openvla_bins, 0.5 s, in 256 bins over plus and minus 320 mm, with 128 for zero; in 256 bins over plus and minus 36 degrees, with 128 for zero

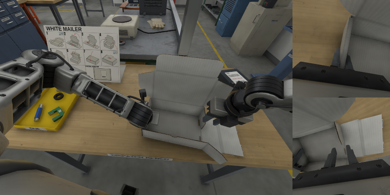R 244 87 455, -10 47 88, 96 27 -4, 30. L 5 91 553, 11 20 97, 97 17 -15, 9. Base. Head 16 49. Camera 1299, 0 -66 -75

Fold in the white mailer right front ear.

129 166 96 110 80 154 0 128 128 128 128 128 128 0 128 128 128 128 128
